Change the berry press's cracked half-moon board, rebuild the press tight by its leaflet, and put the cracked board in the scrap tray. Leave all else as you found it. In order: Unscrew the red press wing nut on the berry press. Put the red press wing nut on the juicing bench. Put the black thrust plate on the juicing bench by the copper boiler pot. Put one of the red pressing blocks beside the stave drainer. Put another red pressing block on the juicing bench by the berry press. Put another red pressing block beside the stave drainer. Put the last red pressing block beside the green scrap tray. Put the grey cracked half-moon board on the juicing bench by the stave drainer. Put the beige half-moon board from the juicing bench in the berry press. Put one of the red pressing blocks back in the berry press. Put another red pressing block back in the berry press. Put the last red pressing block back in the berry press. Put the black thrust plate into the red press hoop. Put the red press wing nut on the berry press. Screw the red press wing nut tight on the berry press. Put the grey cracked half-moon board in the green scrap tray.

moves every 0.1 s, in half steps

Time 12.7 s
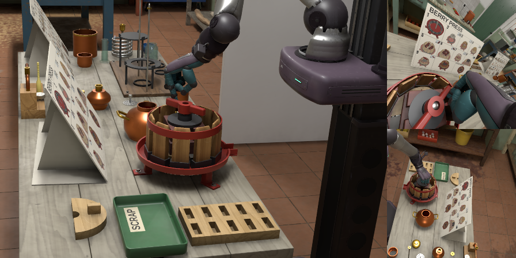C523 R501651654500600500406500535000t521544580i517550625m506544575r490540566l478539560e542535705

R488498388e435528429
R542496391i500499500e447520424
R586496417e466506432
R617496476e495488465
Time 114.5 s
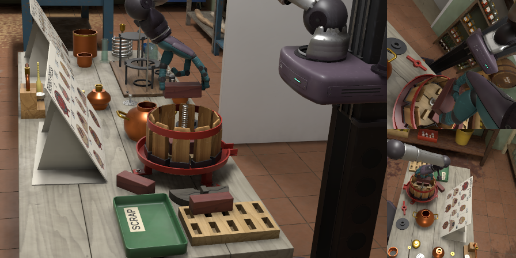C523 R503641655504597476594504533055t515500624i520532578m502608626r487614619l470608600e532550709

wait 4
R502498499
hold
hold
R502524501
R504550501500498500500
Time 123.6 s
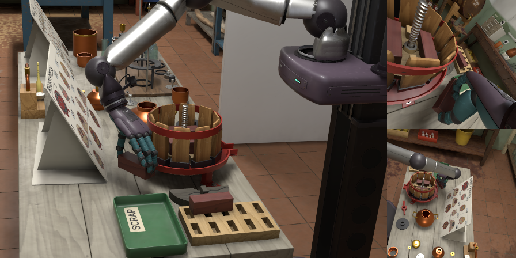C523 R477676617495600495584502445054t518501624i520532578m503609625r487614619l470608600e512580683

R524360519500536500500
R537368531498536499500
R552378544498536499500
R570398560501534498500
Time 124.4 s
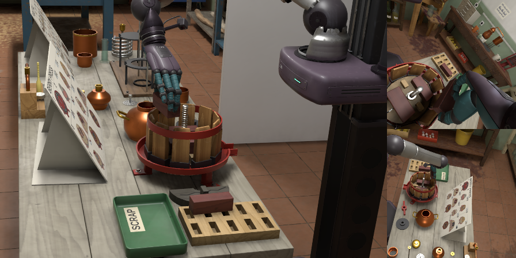C523 R497642635493600498554502416054t518501624i520532578m503609625r487614619l470608600e537544709

R602488586500534500500
R589496576501528498500
R572502560501524498500
R545502538
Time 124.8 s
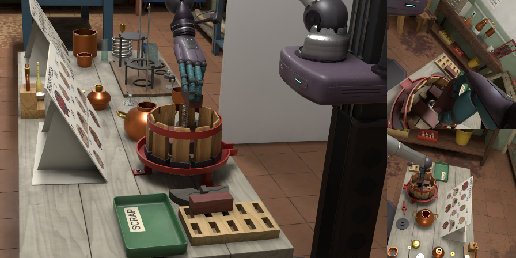C523 R512641648493600499539502408054t518501624i520532578m503609625r487614619l470608600e554535719

hold
R509500505
hold
hold
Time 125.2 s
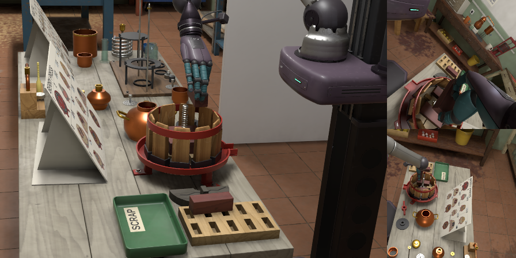C523 R515641650493600500536502407054t518501624i520532578m503609625r487614619l470608600e557534720

hold
R500522500500494500500
R499548498498490499500
R499572498498490499500
R499582498
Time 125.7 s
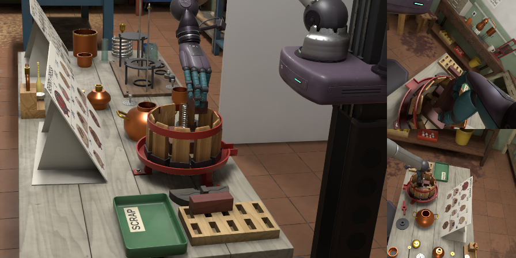C523 R515647650494600499540501408054t518501624i520532578m503609625r487614619l470608600e552539721

R502582501
R502578501
R504564501
R504548499
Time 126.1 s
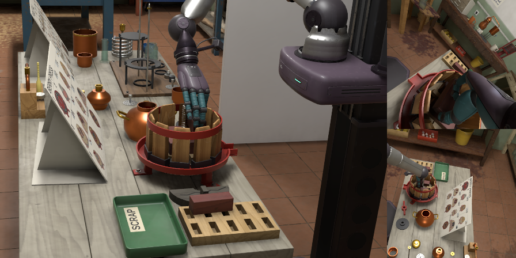C523 R514661650494600498541501409054t518501624i520532578m503609625r487614619l470608600e544548722

R504526499
hold
R502502501
hold
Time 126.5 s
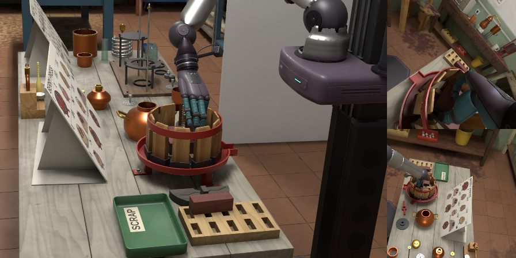C523 R515664650493600499541501409054t518501624i520532578m503609625r487614619l470608600e543550722

hold
Rt499486499m500512497
Rt499487499m500515495
Rt499487498m500518493
Rt499494498m500507498
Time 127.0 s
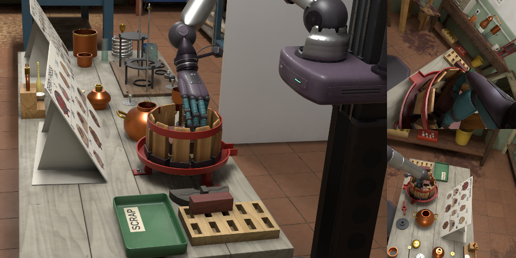C523 R515665650493600499541501409073t517489624i520532578m503623621r487614619l470608600e542550722

Rt499501500m501497502
Rt499505501m501493503
Rm501494502
Rt500504501
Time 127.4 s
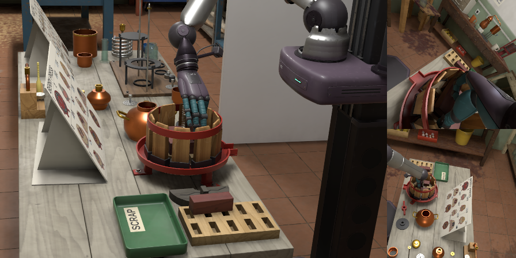C523 R515665650494600498541501409068t516492624i520532578m504619623r487614619l470608600e543550723

hold
hold
R502460499
R502422492500506500500
R509400463501528502500
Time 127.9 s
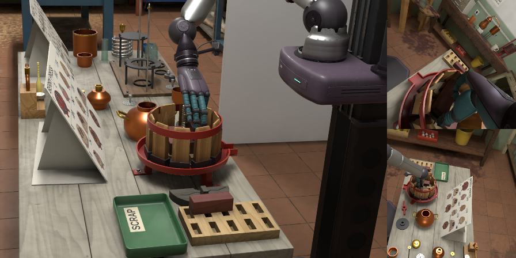C523 R514659650493600498540501408067t516494624i520532578m504618623r487614619l470608600e545546722

R517410426502552501500
R526442389500572500500
R527476370500578500500
R529506365498580499500
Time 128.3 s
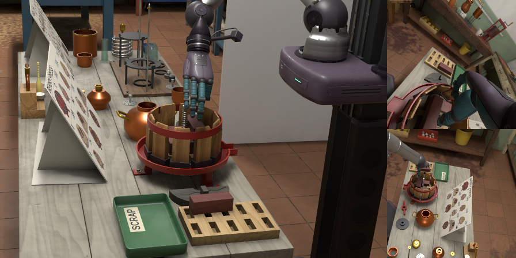C523 R518648634493600502506502400067t516494624i520532578m504618623r487614619l470608600e550532711

R528526367498578501500
R529544369498580501500e434486333
R528554373499580502500e427510321
R527566379501582502500
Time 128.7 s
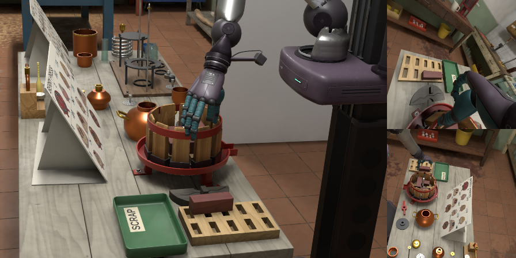C523 R522654611495600503461501408067t516494624i520532578m504618623r487614619l470608600e540528685

R525574384501582502500
R525582391501580502500e437584307
R525588399502578501500
R522586417502570501500
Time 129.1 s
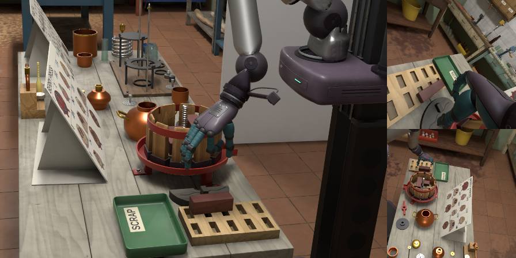C523 R526667592498600506423502436067t516494624i520532578m504618623r487614619l470608600e529540654

R520580439502558501500
R514556467501538502500
hold
R503508497
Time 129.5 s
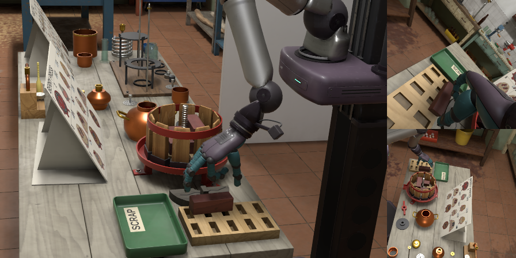C523 R528677584499600507409502459067t516494624i520532578m504618623r487614619l470608600e526553638

hold
hold
R499518502500498500500
R497536503
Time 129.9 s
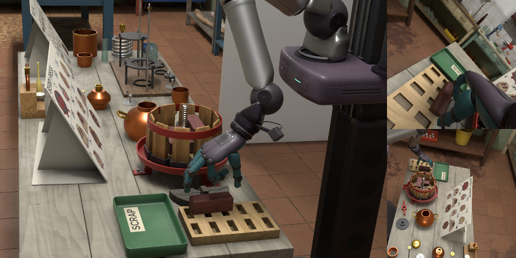C523 R528678584499600507409502459067t516494624i520532578m504618623r487614619l470608600e526554637

R499548504500498500500
R499544502
R501528502
hold
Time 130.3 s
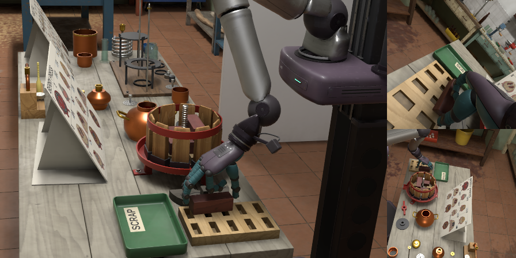C523 R528686584499600507409502458067t516494624i520532578m504618623r487614619l470608600e524560634

hold
hold
Rt500508500m500490502
Rm500480504
Rm500480504
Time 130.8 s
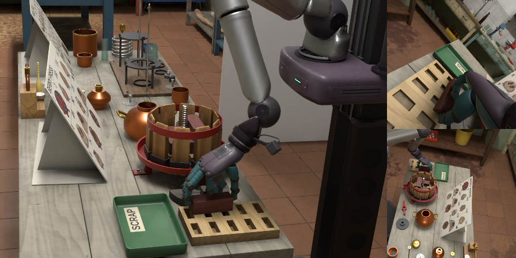C523 R528686584499600507409502458057t517499624i520532578m504610625r487614619l470608600e524561634

Rt500505500m500480502
Rt500510500m500480501
Rt499515501m500480501
Rt498520501
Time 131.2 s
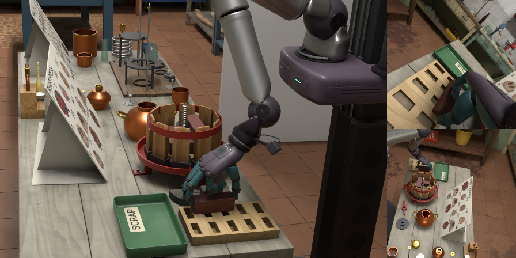C523 R528686584498600507409501458057t518497624i520532578m503605626r487614619l470608600e524561634

Rt496524500
Rt495528499
hold
hold
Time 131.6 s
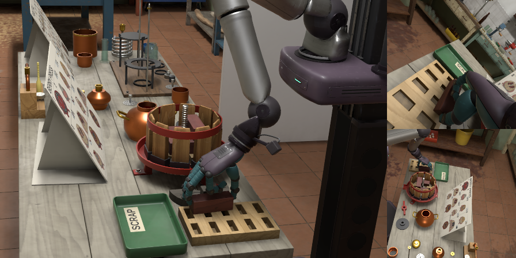C523 R528686584498600507409502458055t515500624i520532578m502608626r487614619l470608600e524561634

hold
R498462508500514500500e506472514
R493424517500532500500e518442526
R484390533500552500500e528414539
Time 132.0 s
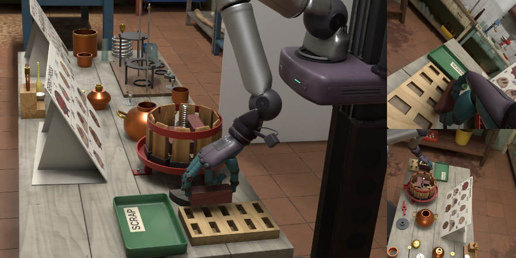C523 R527679585499600507405501468055t514500624i520532578m502609626r487614619l470608600e525557636

R479380552500566500500e536406548
R470382566500574500500e537408559
R467388578500578500500e537416565
R462396587501578498500
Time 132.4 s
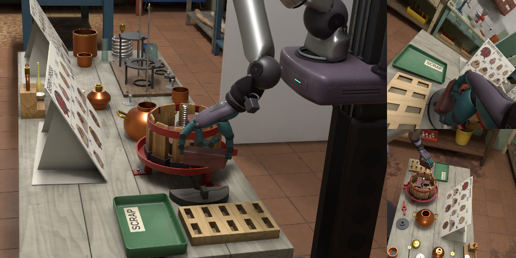C523 R522660596502600506401501510055t514501624i520532578m502609626r487614619l470608600e531541645

R458402594501580498500
R452412603501580498500
R450422608502580501500
R446438616502578501500
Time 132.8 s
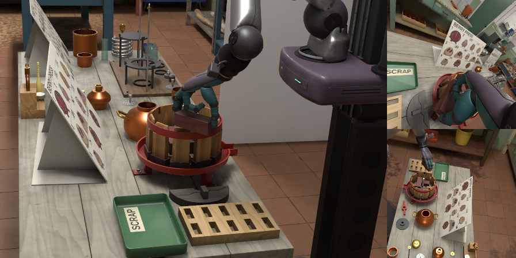C523 R514645613505600505416502554055t514501624i520532578m502609626r487614619l470608600e537530658

R445450619502578501500
R444468623500578500500
R444482621501574498500
R452496607501564498500
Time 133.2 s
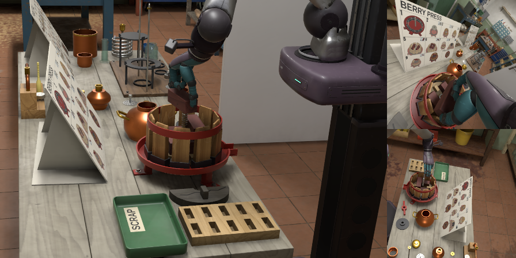C523 R504640633507600502447502585055t514501624i520532578m502609626r487614619l470608600e540526668

R460504586500552500500
R478506554500532500500
R490502526502516501500
hold
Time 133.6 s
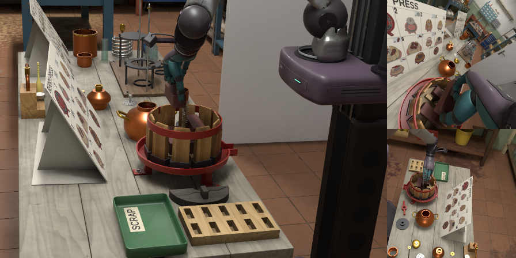C523 R500641641507600501464502593055t514501624i520532578m502609626r487614619l470608600e539527672

hold
hold
hold
R501522502
R501548504
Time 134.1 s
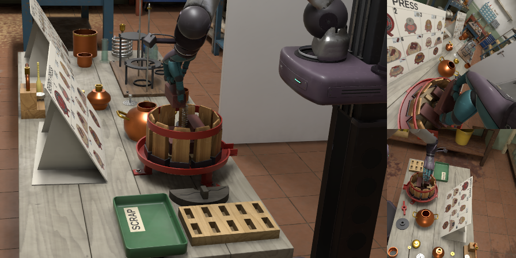C523 R500641641507600501464501593055t514501624i520532578m502609626r487614619l470608600e539528672

R501574504
R501582504
R501584502
R502578501499502502500
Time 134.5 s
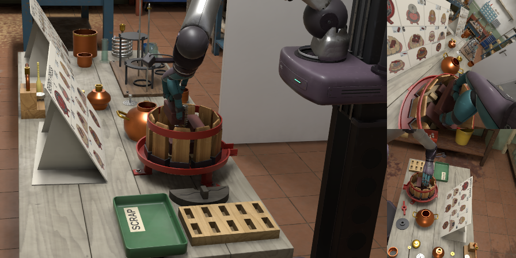C523 R500655642508600501464501593055t514501624i520532578m502609626r487614619l470608600e531536669

R502564501
R504546501
R503526503e484522499
hold
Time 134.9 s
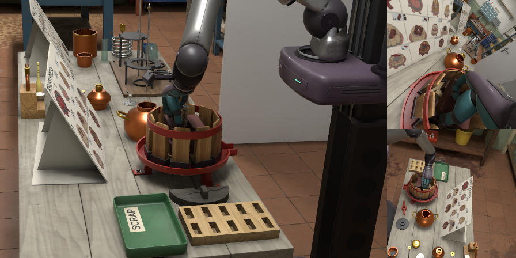C523 R500664642507600501465501594055t514501624i520532578m502609626r487614619l470608600e526542666

R501502502
hold
hold
Rt504485498m500512497
Rt507486499m500515495
